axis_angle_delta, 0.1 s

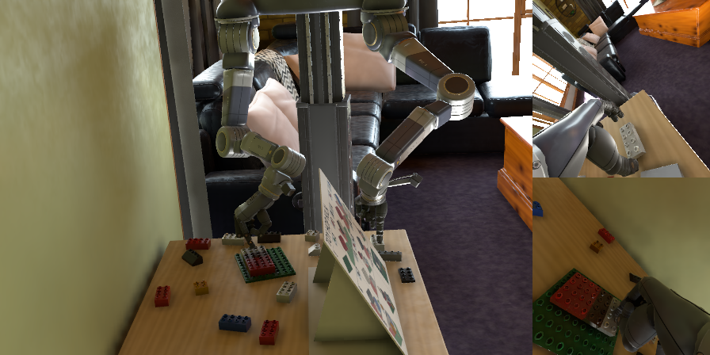R 441 -124 43, 0 -1 -100, 41 -91 0, 0, tips 21 44 80, 17 48 124, 6 43 75, -10 40 66, -22 39 60. L 350 194 46, -1 -1 -100, 99 16 -1, 76, tips 15 -1 124, 24 -92 125, 7 -92 125, -10 -40 66, -22 -39 60. Base. Camera 2009 310 777, -92 -22 -32, -21 97 -8

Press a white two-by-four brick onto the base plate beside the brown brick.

right position: 0.0 0.0 -0.5; thumb: 0.0 0.0 0.0; index: 0.0 0.0 0.0; middle: 0.0 0.0 0.0; ring: 0.0 0.0 -0.1; little: 0.0 0.0 0.0
left position: 0.0 0.0 0.0; thumb: 0.0 0.0 0.0; index: 0.0 0.0 0.0; middle: 0.0 0.0 0.0; ring: 0.0 0.0 0.0; little: 0.0 0.0 -0.1
base: 0.0 0.0 0.0
